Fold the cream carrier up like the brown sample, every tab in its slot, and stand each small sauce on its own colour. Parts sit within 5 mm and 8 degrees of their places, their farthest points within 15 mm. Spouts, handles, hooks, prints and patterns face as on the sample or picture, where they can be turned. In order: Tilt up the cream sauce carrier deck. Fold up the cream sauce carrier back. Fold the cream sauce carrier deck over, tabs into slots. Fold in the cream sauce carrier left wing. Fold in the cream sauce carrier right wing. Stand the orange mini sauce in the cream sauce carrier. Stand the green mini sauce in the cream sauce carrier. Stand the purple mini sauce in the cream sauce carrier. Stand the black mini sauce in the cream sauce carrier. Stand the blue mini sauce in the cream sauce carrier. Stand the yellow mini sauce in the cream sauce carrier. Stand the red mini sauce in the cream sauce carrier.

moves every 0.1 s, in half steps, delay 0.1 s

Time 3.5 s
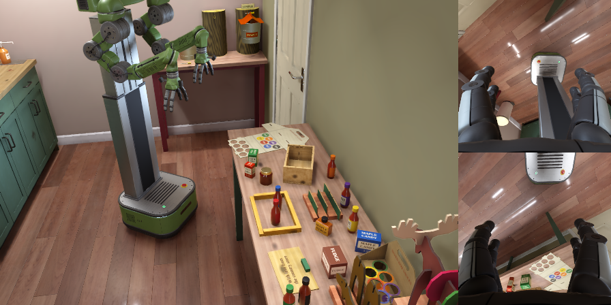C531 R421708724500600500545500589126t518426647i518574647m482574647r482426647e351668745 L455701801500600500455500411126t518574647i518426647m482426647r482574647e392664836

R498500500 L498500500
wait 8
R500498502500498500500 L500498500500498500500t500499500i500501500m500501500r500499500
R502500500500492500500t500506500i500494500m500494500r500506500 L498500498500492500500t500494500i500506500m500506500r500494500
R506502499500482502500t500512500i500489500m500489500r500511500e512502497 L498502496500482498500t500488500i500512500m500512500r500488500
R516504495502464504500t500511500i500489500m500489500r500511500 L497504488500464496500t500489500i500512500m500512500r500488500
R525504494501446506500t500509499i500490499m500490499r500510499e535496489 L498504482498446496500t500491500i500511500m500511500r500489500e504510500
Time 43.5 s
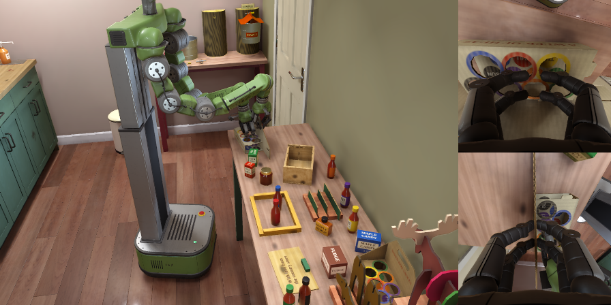C531 R532729694497598517404501473000t518496645i518508645m482507646r482495646e462690665 L515751712513599504473500596017t518516631i518483631m482480633r482517631e441710743

R496504498 L489456513499512510500t500501499m500501498
R498494500 L483450529498522520500m500504497
L483452539496530526500
L480454544494536528500m500503498
R498500500 L482456547492540525500m500502499
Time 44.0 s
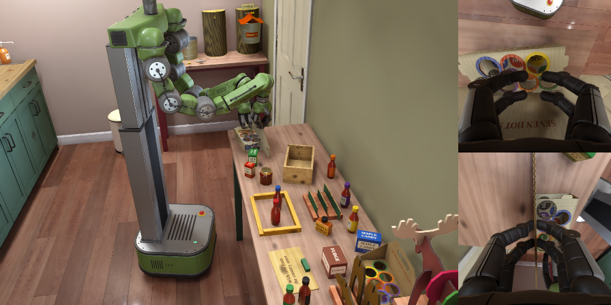C531 R532729694496598517404500473000t518496645i518508645m482507646r482495646e463689665 L512740717502600501488500599018t518517630i518483631m482481631r482517631e444705744

R510500499 L497458554490554521500
R526500498 L521460558487568515500
R547500496e520494502 L551474555488576505500e548426506
R556500497e550476504 L572490548491582493500e552452505
R542498498e540476505 L565500542495582486500e534484505
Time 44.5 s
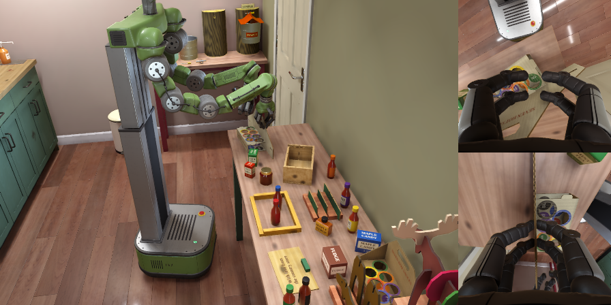C531 R537729694496598517404501473000t518496645i518508645m482507646r482495646e468688666 L515730731484599495540511591018t518517630i518483631m482483630r482517631e450683747

R518498498e520488502 L545502540498580480500e511500507
R500498498e506498501 L527502536500574480500e495504508
R494498497e502500500 L517502532500566482500e493506507
Re504500500 L512502523501550488500
L509502515503530492500
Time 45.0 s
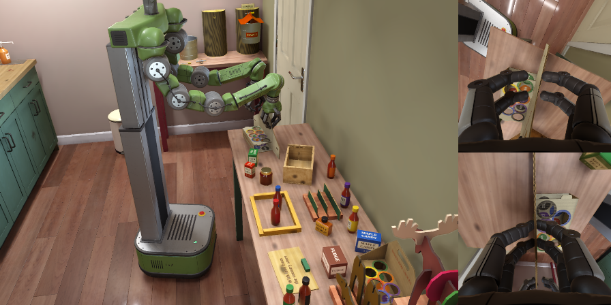C531 R543729694495598517404500473000t518496645i518508645m482507646r482495646e473684666 L527731742496600499591504542019t518517630i518483631m482483630r482517631e454681749

L505502507502516496500
hold
L500500500500502498500
hold
L496498500
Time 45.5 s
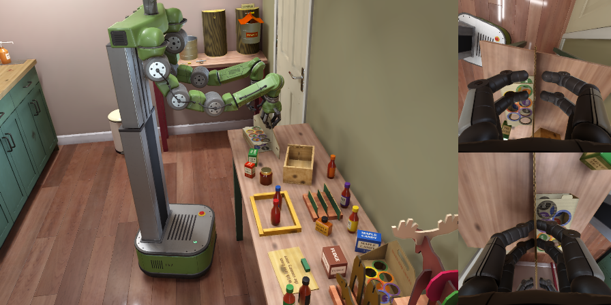C531 R544729694496598517404500473000t518496645i518508645m482507646r482495646e473685666 L529731744500600500596500527019t518517630i518483631m482483630r482517631e453682749

hold
hold
hold
Rt500515492i500478488m500476487r500522487 L498502498i500502499m500501500r500498499
Rt500501500i500499500m500499500r500501500 L496506500t500497499i500506497m500505498r500494497
Rt500499500i500501500m500501500r500499500 L496514500t500499500i500502499m500501500r500498499
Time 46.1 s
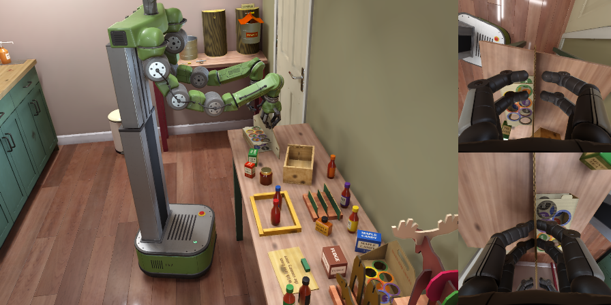C531 R543729694496598517404500473000t518495646i518508645m482508646r482495646e473685666 L529732744500600500596500527018t518517630i518484631m482483630r482516631e453682749

Rt500499500i500501500m500501500r500499500 L498522500500498500500t500496499i500506498m500505498r500494498
Rt500499499i500501499m500501499r500499499 L498532500t500499501i500499501m500499501r500501501
Rt500498499i500502499m500502499r500498499 L498538500t500499500i500502500m500502500r500498500
R500502496498500500500t500493500i500506500m500505500r500492500 L498540500t500501501i500497502m500498502r500503502
R501506488i500506501m500505500 L498538500m500499501r500502501
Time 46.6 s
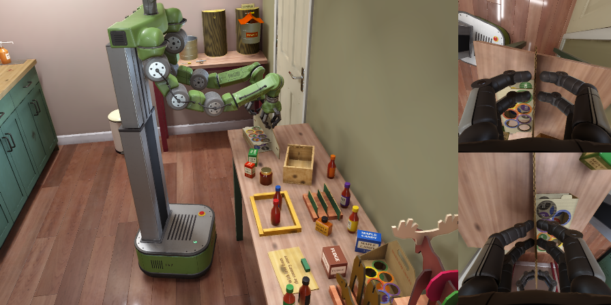C531 R543729694496598517404500473002t518492646i518511645m482510646r482492646e473685666 L529739744500600500596500528011t518514630i518487630m482486630r482513630e452685749

R504518472494500497500i500504501 L498532498
R510530455488500497500i500500501 L496526498500500500500i500499500
R515542439484500497500 L496518498
R518548431482498494500i500499500 L498510500
R516544437484500495500t500499501
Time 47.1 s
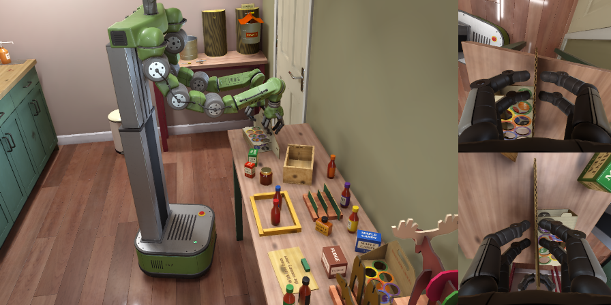C531 R546736684497600509404500473013t518486646i518515647m482515646r482485646e473686664 L529747744500600500596500528014t518515631i518485631m482486631r482514631e452689749

R512530453488500495500
R506518472
R501508486496500498500
hold
hold
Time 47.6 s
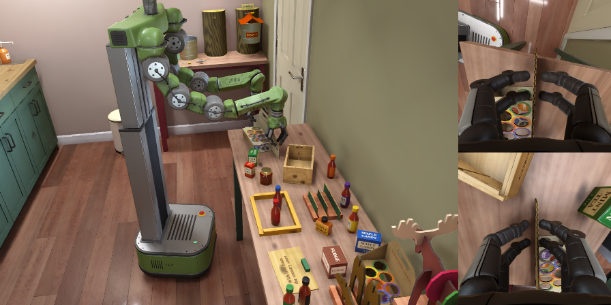C531 R550744673500600500404500472014t518485647i518515646m482515646r482485646e473688662 L529748744500600500596500528014t518515631i518485631m482486631r482515631e452689749

hold
hold
hold
R496498500
hold
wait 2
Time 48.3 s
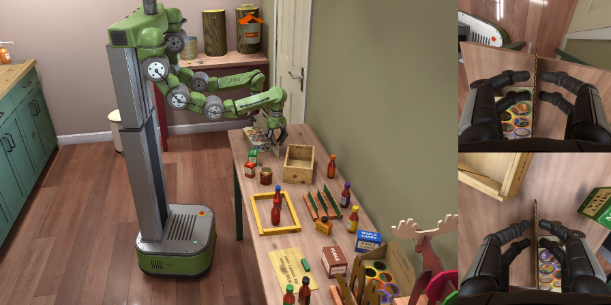C531 R549744673500600500404500472014t518485647i518515646m482515646r482485646e473688662 L529748744500600500596500528014t518515631i518485631m482486631r482515631e452689749

R496498498t500506499i500495500m500495500r500505500 Lt500494500i500505500m500505500r500495500
L496500498
Rt500505500 Li500505500m500505500r500495500
Rt500504500i500495500m500495500r500505500 L498498498t500496500i500505500m500505500r500495500
Rt500504500i500495500m500495500r500505500 Lt500496500i500505500m500505500r500495500
Rt500505500i500495500m500495500r500505500 L498498500500498500500i500505500m500505500r500495500
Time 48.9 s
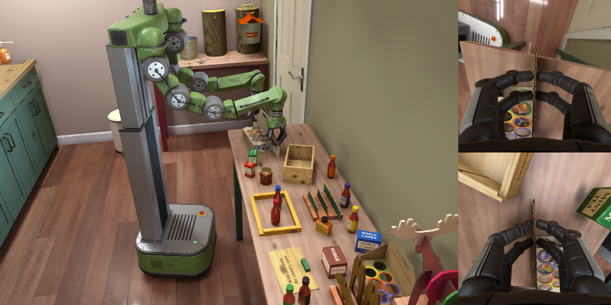C531 R549744673500600500404500472001t518492647i518509647m482509647r482491647e473688662 L529748744500600500596500528001t518508631i518491631m482491631r482509631e452689749

R494498499500508500500t500501499i500498499m500499499r500501499 L494498497500490500500t500498497i500505496m500505496r500495496
R490498497500520500500t500506496i500489494m500490495r500509495 L490500495500480500500t500495494i500510492m500511492r500490492
R482498496500538500500t500513493i500480489m500481490r500518490 L483500492500462500500t500491492i500514489m500515488r500486489
R474498498500556500500t500517491i500476487m500476487r500523488 L477498488500446500500t500491494i500513491m500514490r500486491
R470498501500564500500i500478488r500521488 L475498484500436500500t500492495i500512492m500514491
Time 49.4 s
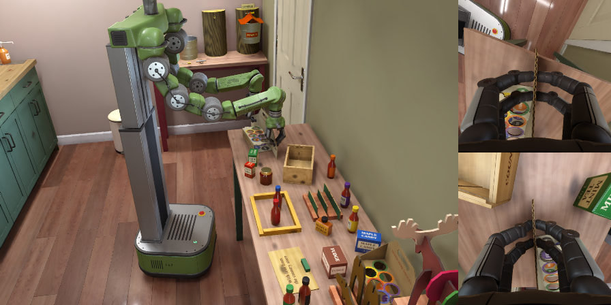C531 R547743673500600500400500493000t518493646i518506646m482507646r482494645e471689661 L527748743500600500588500548000t519508630i518493629m482493630r482507630e450690749

R467500505502568500500r500520489 L477498482500432500500
R469500509502570500500 L480498478500430500500
R473500512500570500500 L482500474500430500500
R475502516500568500500 L486502473500432500500
R476502518500564502500 L490500473500436500500
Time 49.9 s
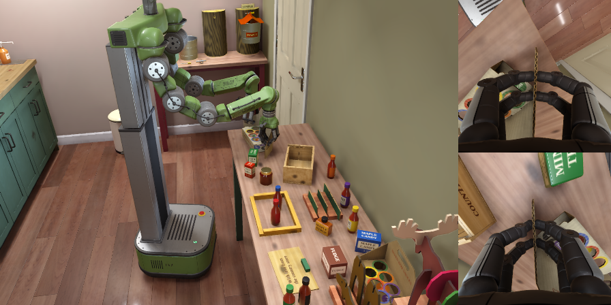C531 R539744674501600500416501554000t518493646i518506646m482507646r482494645e465695661 L521748738500600500542500591000t519508630i518493630m482493630r482507630e446694748

R480502518502558502500 L492500475500442500500
R484502517502550500500 L496502478500450500500
R487502515500542500500 L498502480500458500500
R489502513500536500500 L499502484500464500500
R493500511500530500500 L501502486500470502500
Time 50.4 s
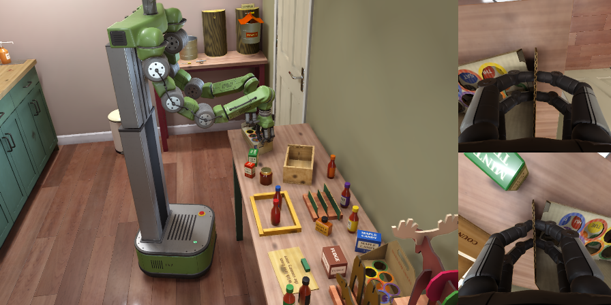C531 R535744679500600500451501587000t518493646i518506646m482506646r482493645e462698663 L520748732500600500495500600000t519507630i518493630m482493630r482508630e445697747

R493500509500526502500 L501500488500474502500
R495500510500522502500 L501500490500478500500
R495500510500522500500 L501502490500480500500
R495500508500520500500 L501502490500482500500
R495500506500516500500 L501502492500484500500
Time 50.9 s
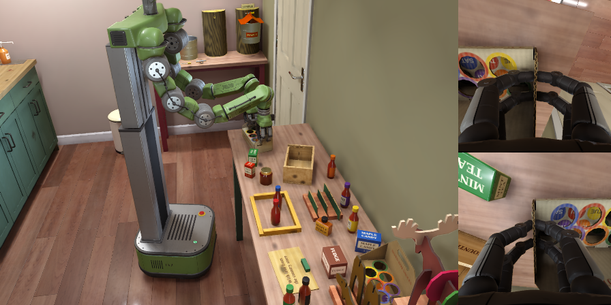C531 R534744681500600500473500596000t518493646i518506646m482506646r482493645e461698664 L521748729500600501472500596000t519508630i518493630m482493630r482508630e446698746

R497500506 L501500494500490502500
Ri500481489m500478488r500521489
hold
hold
R498498502502496500500t500509496i500490496m500489495r500511495 L500500498498504500500t500495497i500505497m500507496r500492496
R498498500502492500500t500499500i500499500m500499500r500501500 L498498500498508500500t500501500i500501500m500501500r500499500
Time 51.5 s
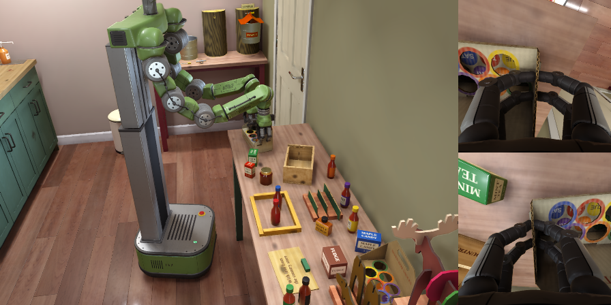C531 R534744681500600499478501598000t518492646i518505645m482507646r482493645e461698664 L521748729500600501467499594000t519509630i518495629m482493630r482508630e447698746

R498498500500492500500i500501500m500501500r500499500 L498498500500506500500i500499500m500499500r500501500
R498496500t500498500i500501499m500502500r500499500 Lt500502500i500499500m500498500r500502500
Rt500498500i500501499m500502500r500499499 L498498500t500502500i500498499m500497500r500502500
Rt500497500i500502499m500503500r500498499 L498496500t500503500i500497499m500497500r500502500
R498494500t500492500i500510500m500509500r500491500 L498494500t500508500i500490500m500491500r500509500
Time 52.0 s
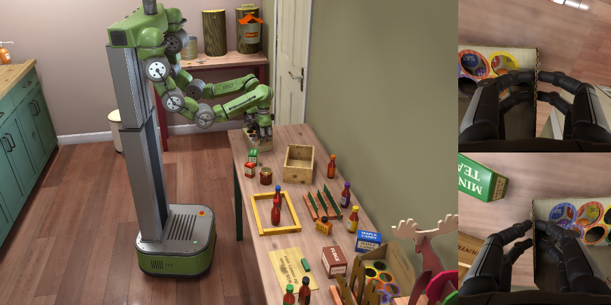C531 R534744682500600500474500596003t518489647i518508646m482509646r482490646e461698664 L521748729500600500470500595003t519512630i518492630m482491630r482510630e446698746

R498486498t500491500i500513501m500512501r500488501 L498490500t500510501i500487501m500488500r500511500
R498464498t500493500m500510500r500490501 L498472500
R498440498m500506500r500495500 L498450500t500503500
R500410496500502500500 L498422504
R507392489500502498500 L495402516
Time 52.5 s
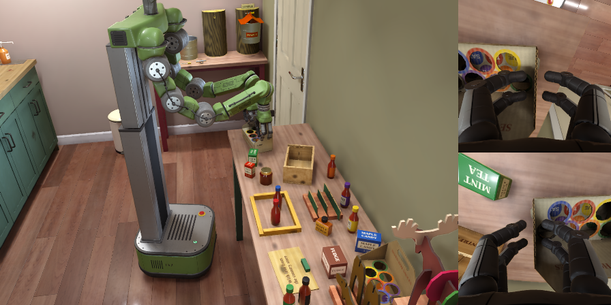C531 R534734681500600500474500597025t518479647i518520647m482521646r482479646e463693664 L521740729500600500470500595026t519521631i518479630m482479630r482521631e447694746

R521414472501504494500i500501500 L490408545
R538452453501508490500 L487428579
R568494440501514486500e519498488 L485460605502498502500e482456525
R594518440504516482500e519500486 L481488621e480474526
R606530455504516480500e542478480 L475504626e482496525
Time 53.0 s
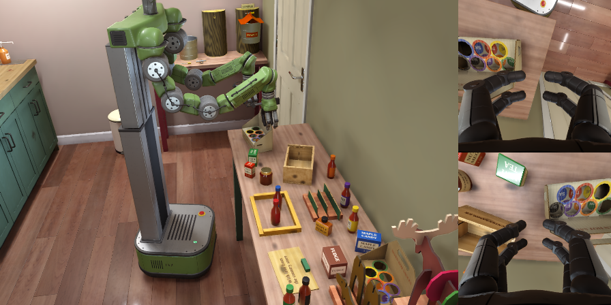C531 R546721670509600500482501598026t518479647i518521647m482521646r482479646e471686660 L518722748500600500470500595026t519521631i518479630m482478630r482522631e444682751

R603528473504516480500e525482492 L471508628502498500500e486510523
R577518489504512482500e533484493 L465506627e486506521
R547512496503508488500e514496497 L457508627502498500500e490502521
R522502500 L449506624
L445508620502498502500
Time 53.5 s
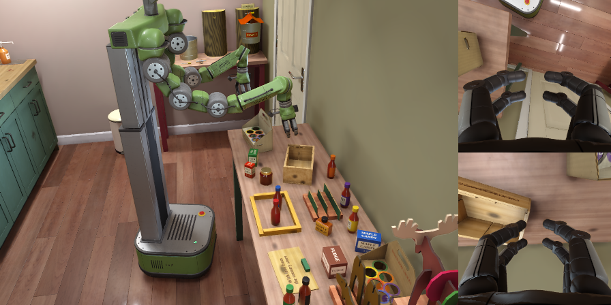C531 R567726665521598501492500600026t518479647i518521647m482521646r482479646e478682658 L511724778500600500468501595026t519521631i518479630m482478630r482522631e440684756

L442508617
L440508613502498500500
L443508603
L450506590
L462504565
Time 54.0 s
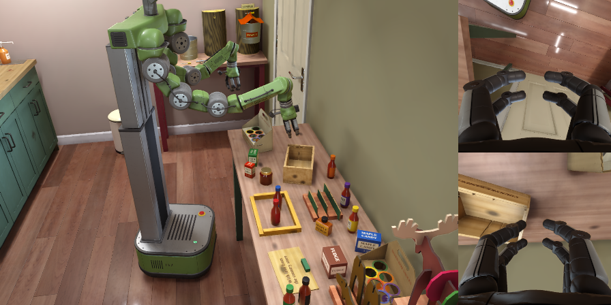C531 R568726665522597502492500600026t518479647i518521647m482521646r482479646e478682658 L496726809500600499467501594026t519521631i518479630m482478630r482522631e439683762

L474502540
L486500517
hold
hold
hold
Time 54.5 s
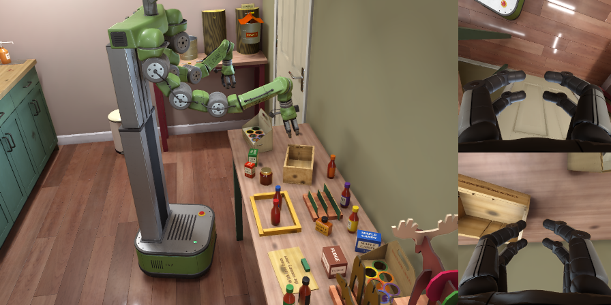C531 R568726665522597501492500600026t518479647i518521647m482521646r482479646e478682658 L491726819500600500467500594026t519521631i518479630m482478630r482522631e439683765

hold
hold
R496488500e502490498 L498488498e502498502
R496472498e502480498 L498472498e504486502
R498466498e504476498 L498466500e502476502
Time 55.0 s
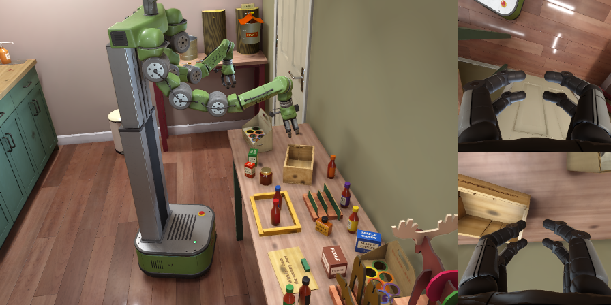C531 R568725665522597501492500600026t518479647i518521647m482521646r482479646e478681658 L491725819500600500467500594026t519521631i518479630m482478630r482522631e439683765

R498474498e504478498 L498474498e502478500
R498480500e502480498 L498478498e502480500
R498482500e500480498 L498480498e500482500
R498480500e500478498 L498480500e500482500
R496478498e500478498 L496478500e500480500
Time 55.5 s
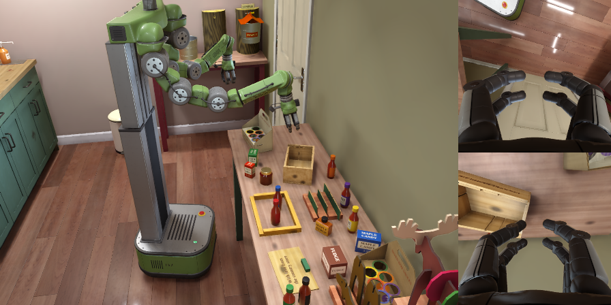C531 R568718665522597501492500600026t518479647i518521647m482521646r482479646e479676658 L491718819500600500467500594026t519521631i518479630m482478630r482522631e439677765

R496476498e502478498 L496476498e500478500
R496478498e502478498 L498478498e500480500
R498478498e502478498 L498478498e502480500
R498480498e502478498 L498478498e502482500
R498480498e502480498 L498480498e500482500
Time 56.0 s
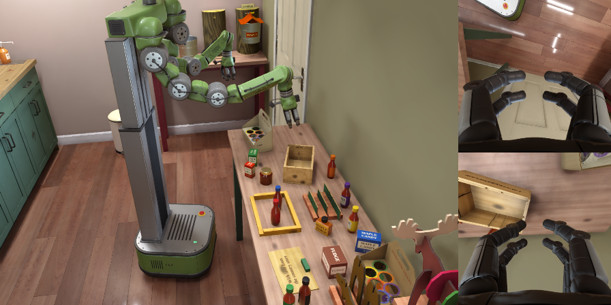C531 R568713665522597501492500600026t518479647i518521647m482521646r482479646e479670658 L491713819500600500467500594026t519521631i518479630m482478630r482522631e439671765

R496484500e500482498 L498484498e500484500
Re500484500 Le500488500
Re500490498 Le500494500
R498498498
hold
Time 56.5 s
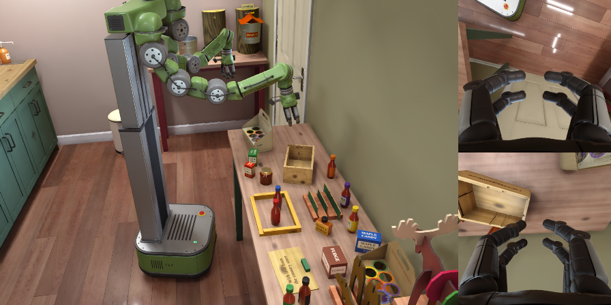C531 R568710666522597502492500600026t518479647i518521647m482521646r482479646e478666658 L491710819500600500467500594026t519521631i518479630m482478630r482522631e439667765

hold
B501498501
B503490504
B506479508
B509468512
B512459516
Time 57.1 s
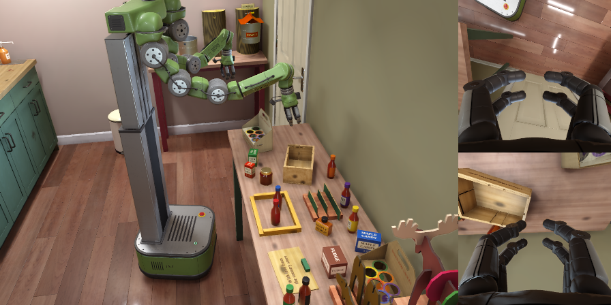C531 R569710664522597501491501600026t518479647i518522647m482521646r482479646e481666651 L490711816500600499465501594026t519521631i518479630m482478630r482522631e439667758

B514450519
B516444522
B518440523
B519439524
B519438524
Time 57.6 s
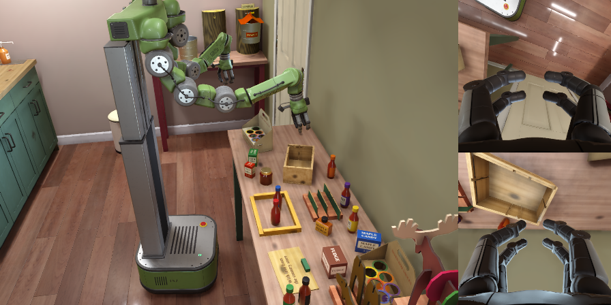C531 R577710647522597504484500599026t518479647i518522647m482521646r482479646e489666633 L487710794500600500459500591026t519521631i518479630m482478630r482522631e441667736

L498500502 B518440524
B517443523
B516448521
B513455518
B510464514
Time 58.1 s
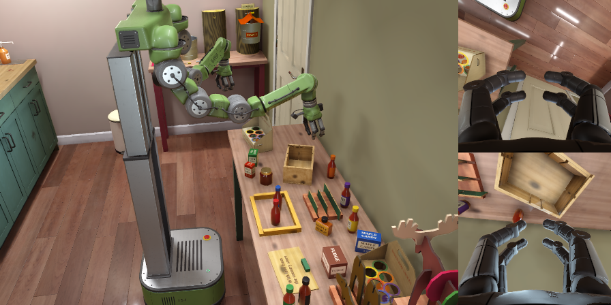C531 R589710629522597506475500597026t518479647i518522647m482521646r482479646e504666605 L486710767500600500450500587026t519521631i518479630m482478630r482522631e445667703

B507474510
B505484506
hold
hold
hold
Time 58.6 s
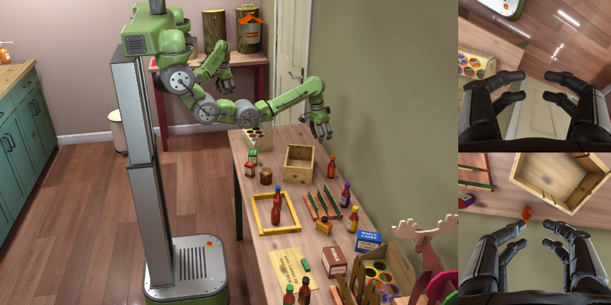C531 R593710624522597506472500596026t518479647i518522647m482521646r482479646e507666599 L487710758500600500448500586026t519521631i518479630m482478630r482522631e447667696

hold
hold
hold
hold
hold
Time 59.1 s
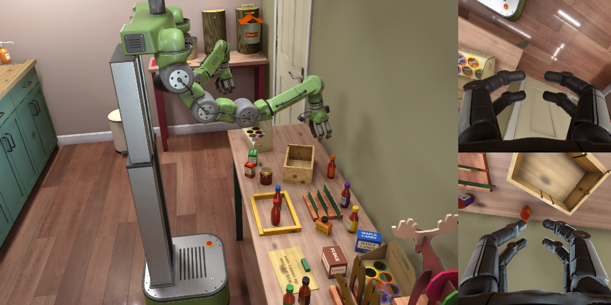C531 R593710625522597506472500596026t518479647i518522647m482521646r482479646e507666599 L486710759500600500448500586026t519521631i518479630m482478630r482522631e447667696

hold
R502510496
R509524489
R520548480
R529564472
